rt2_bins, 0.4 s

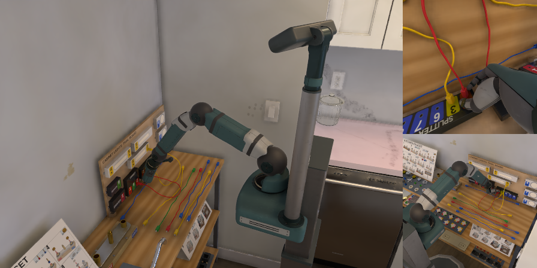R 741 -119 902, 69 -56 -46, -2 63 -78, 14, tips 15 26 124, 15 67 125, 7 43 65. Camera -151 1131 1940, 36 -81 -47, -91 -41 0

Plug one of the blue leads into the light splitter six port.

0 126 129 129 128 128 128 208 128 129 129 128 127 128 127 128 134
